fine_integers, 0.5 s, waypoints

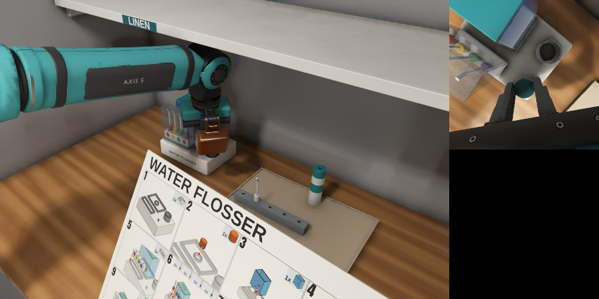R 684 -41 946, 14 16 -98, 76 -65 0, 29. Camera 92 -566 1456, 65 51 -56, 62 -79 0
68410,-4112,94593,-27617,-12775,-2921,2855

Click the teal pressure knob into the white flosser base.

68500,-3916,94553,-27570,-12846,-2915,2053
